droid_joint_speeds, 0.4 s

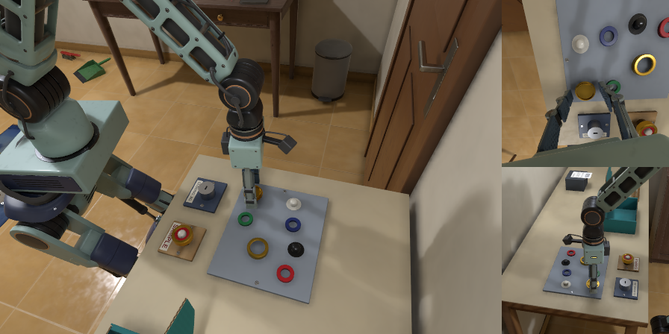R joints 10 30 1 109 -1 41 -7, 488 -69 34, 0 0 -100, 0 -100 0, 62. Torso joints 293. Camera 563 -501 600, -11 66 -74, 99 9 -7

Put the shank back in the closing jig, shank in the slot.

[0.00, 0.00, 0.00, 0.00, 0.00, 0.00, 0.00, 0.71, 0.000]
